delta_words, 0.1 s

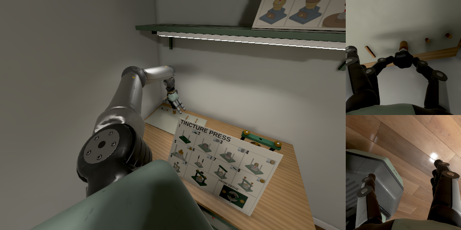R 201 1121 -374, 14 99 -6, 12 -8 -99, 126, tips 0 -75 145, 23 74 147, 0 74 147, -23 74 147. L 11 561 764, 16 98 14, -67 0 74, 40, tips 0 30 145, 23 -97 134, 0 -28 146, -23 -94 137. Base. Head 58 41. Camera 1497, 0 65 76, 100 0 0

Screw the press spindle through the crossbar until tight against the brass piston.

R right 0 tipaway 0t500500500i500500500m500500500r500500500 L up 9 close 15t500483495i500506505m500525492r500503502 B500500500 E499500
